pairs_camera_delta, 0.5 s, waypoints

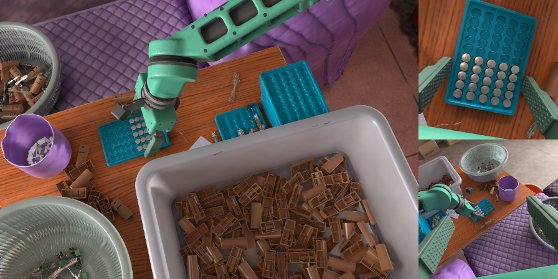R -218 -413 593, -13 97 20, -99 -14 5, 104. L -144 -20 852, -35 46 82, -33 -88 35, 100. Camera 802, -4 -36 -93

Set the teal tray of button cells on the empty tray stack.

R: position x=+0 y=+0 z=+0 | L: position x=+15 y=-40 z=-71 rotation rx=-0.6 ry=-4.5 rz=-11.3 grip=-5
